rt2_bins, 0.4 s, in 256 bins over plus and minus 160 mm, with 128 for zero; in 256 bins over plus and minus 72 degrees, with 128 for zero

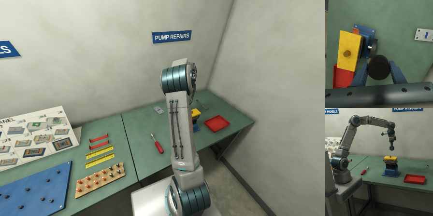R 555 -255 252, -1 0 -100, 90 43 -1, 46. Base. Head -20 41. Camera 3 121 725, 71 -26 -66, -35 -94 0

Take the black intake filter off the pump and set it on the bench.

0 173 140 66 128 128 111 170 128 128 128 128 128
